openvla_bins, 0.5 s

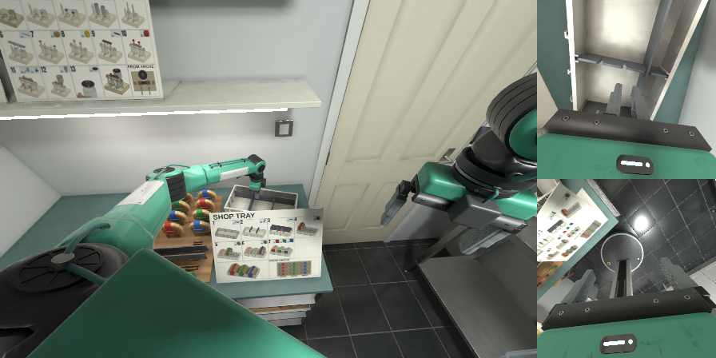R 272 90 318, 0 73 68, 90 30 -32, 110. L -58 84 962, 0 72 69, 17 -68 71, 16. Base. Head 26 43. Camera 808, 0 -73 -68

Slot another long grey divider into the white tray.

127 128 128 128 128 128 255 53 149 75 128 120 119 44 128 128 128 128 128
